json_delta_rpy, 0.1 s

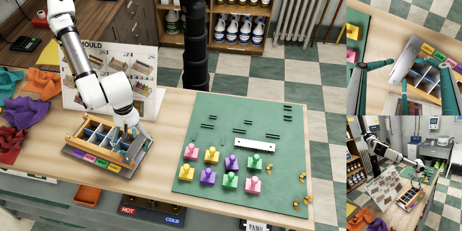R 339 -641 70, 0 1 -100, -91 -40 0, 71, tips 0 -41 199, 37 20 200, -36 21 200. Base. Camera 899 -878 914, -51 39 -76, 66 75 -6

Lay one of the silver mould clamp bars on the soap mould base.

{"arm": {"position": {"x": 0.0, "y": 0.0, "z": 4.0}, "index": {"index_x": -0.8, "index_y": 1.8, "index_z": 1.0}}}
